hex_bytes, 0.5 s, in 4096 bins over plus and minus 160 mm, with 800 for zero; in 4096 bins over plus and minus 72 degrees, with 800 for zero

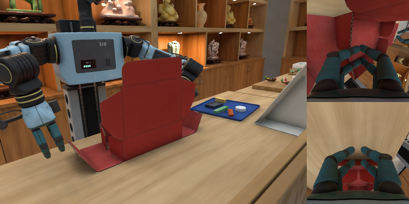R -283 264 495, 14 98 11, -61 0 79, 13, tips 19 -14 131, 19 14 131, -19 15 131, -19 -15 131. L 34 268 735, -54 73 -43, -58 -69 -44, 0, tips 19 10 131, 19 -1 125, -19 1 125, -19 12 131. Base. Camera 342, -1 28 96, 100 4 0

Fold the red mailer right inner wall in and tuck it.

7DB80BA058038A1800E238008008008008008008008008008008008008047FE801800800800FC58008008008008008008007F37FB800800800800800800
